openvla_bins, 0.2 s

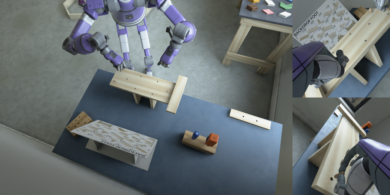R -166 -175 1180, 5 61 79, 88 35 -33, 0, tips 18 36 106, 21 54 108, 7 45 63, -10 43 56. L 117 -189 1112, 9 40 91, 64 -72 26, 0, tips 41 -82 87, 21 -43 64, 5 -40 64, -10 -37 59. Base. Camera 1194, -8 -41 -91

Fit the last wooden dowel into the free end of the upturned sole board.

129 130 133 128 128 128 0 128 128 128 128 128 128 128 128 128 128 128 128 128 128 128 128 128 128 0 128 128 128 128 128 128 128 128 128 128 128 128 128 128 128
